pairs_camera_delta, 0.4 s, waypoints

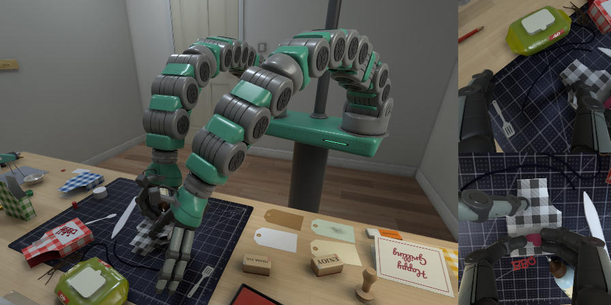R -168 166 579, -11 98 17, -94 -16 31, 18, tips 0 -20 130, 12 16 131, -12 16 131. L -137 202 464, -49 87 8, -42 -32 85, 126, tips 0 76 146, 12 -74 147, -12 -74 147. Camera 1171, -1 -92 -40

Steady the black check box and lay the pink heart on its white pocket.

R: position x=+0 y=+0 z=+0 grip=+8 thumb thumb_x=+0 thumb_y=-5 thumb_z=+0 index index_x=+0 index_y=+5 index_z=+0 middle middle_x=+0 middle_y=+5 middle_z=+0 | L: position x=+0 y=+1 z=+1 rotation rx=-0.3 ry=+0.2 rz=-0.3 thumb thumb_x=+0 thumb_y=-2 thumb_z=+1
